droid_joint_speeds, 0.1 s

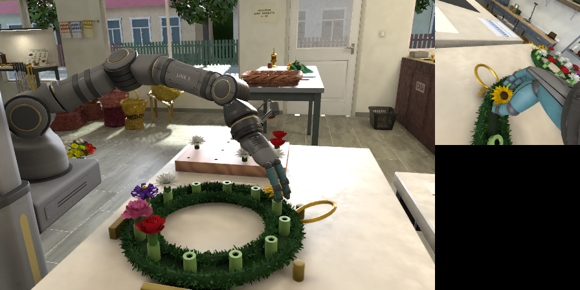R joints 64 65 -64 65 37 42 59, -70 -611 36, 9 -30 -95, -95 -30 0, 47, tips 13 9 105, 19 67 106, 3 68 105. Torso joints 522. Base. Camera -664 -597 317, 94 16 -31, 16 -99 -3

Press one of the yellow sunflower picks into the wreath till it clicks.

[-0.02, -0.08, -0.03, 0.00, -0.04, 0.07, -0.01, 0.60, 0.000, 0.000, 0.000, 0.000, 0.000, 0.000, 0.000, 0.000, 0.000, 0.000, 0.000, 0.000, 0.00]
